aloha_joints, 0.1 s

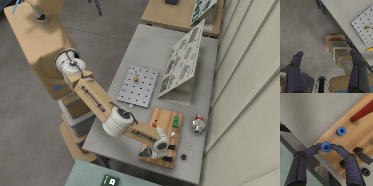R joints 82 86 -127 61 -54 38 75, 182 -624 74, 3 33 -94, 100 -8 0, 21, tips 0 -19 145, 0 18 146. L joints 135 28 -107 107 -84 39 -104, 346 217 397, 0 0 -100, 0 -100 0, 126, tips 0 75 146, 0 -74 147. Torso joints 666. Base. Camera -55 -905 1207, 30 46 -84, 84 -55 0
[2.362, 0.482, -1.870, 1.874, -1.458, 0.685, -1.817, 1.00, 0.000, 0.075, 0.146, 0.000, -0.074, 0.147, 1.434, 1.495, -2.209, 1.063, -0.944, 0.670, 1.307, 0.17, 0.000, -0.019, 0.145, 0.000, 0.018, 0.146, 0.666, 0.000, 0.000, 0.000]

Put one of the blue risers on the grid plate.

[2.362, 0.483, -1.870, 1.874, -1.458, 0.685, -1.817, 1.00, 0.000, 0.075, 0.146, 0.000, -0.074, 0.147, 1.571, 1.595, -2.103, 1.256, -1.147, 0.493, 1.317, 0.05, 0.000, -0.002, 0.138, 0.000, -0.006, 0.136, 0.666, 0.000, 0.000, 0.000]
